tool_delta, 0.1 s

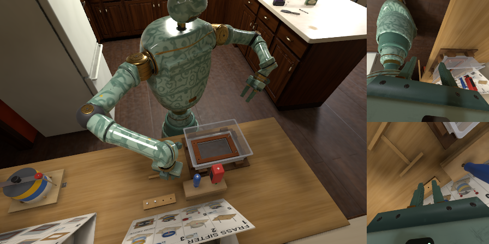R -77 717 274, -1 100 1, 96 1 -29, 21. L 352 718 748, -45 83 -32, 19 -26 -95, 57. Base. Camera 854, -2 78 62, 100 2 0

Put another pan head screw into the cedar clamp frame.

R445472517500499500500 L500500500 B500500500
